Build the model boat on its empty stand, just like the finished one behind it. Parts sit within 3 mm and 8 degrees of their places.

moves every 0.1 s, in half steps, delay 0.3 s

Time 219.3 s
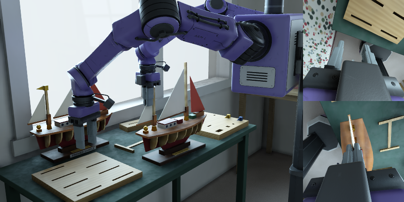C514 R495588586500600500431500572005e564499619 L448599509500600500551500586044e505502466

R498502501500500500519
hold
hold
hold
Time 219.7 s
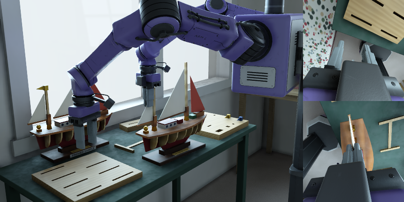C514 R496588586500600500431500572005e564499619 L448599509500600500551500586044e505502466

hold
hold
R500486500
R500466500
R500444500
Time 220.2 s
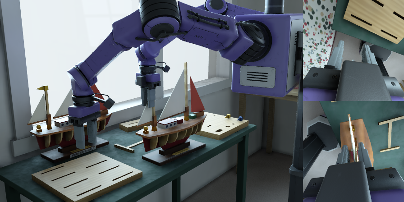C514 R495588586500600500431500572024e564499619 L448599509500600500551500586044e505502466

R503430500499500498518
R502420503
R503416510
R506426538500500500500
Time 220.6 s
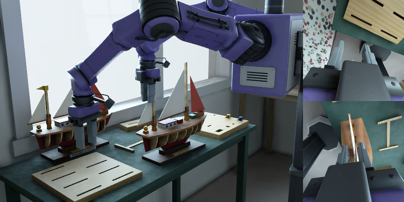C514 R495584586500600500431500572024e565496619 L448599509500600500551500586044e505502466

R515444572
R523464606e540468572
R527478628e545478584
R529488636500498500500
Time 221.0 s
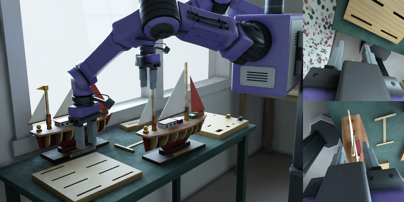C514 R496569589500600500431500572042e568489620 L448599509500600500551500586044e505502466

R530496638
R536504636
R544512633
R555522627502498499500e558500576
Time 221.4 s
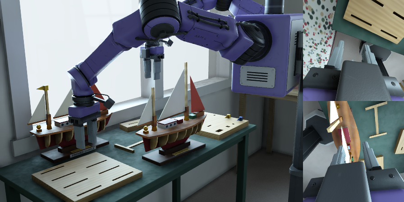C514 R500564610500600500430500572042e575485633 L448599509500600500551500586044e505502466

R564532622
R573540615
R578546612500498500500
R582550604
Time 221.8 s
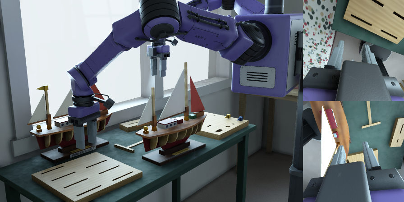C514 R506566630500600500430500571042e584484646 L448599509500600500551500586044e505502466

R585554598e576518560
R590556595e577522557
R591558592500498497500e579526553
R593562588
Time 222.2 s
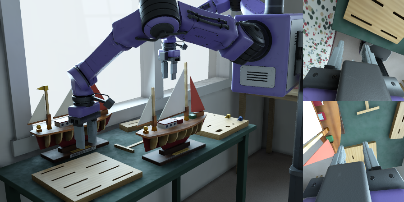C514 R519573649499600500429500570042e596485658 L448599509500600500551500586044e505502466

R594564587
R596566583500498500500
R596566580
R597568577e584540531
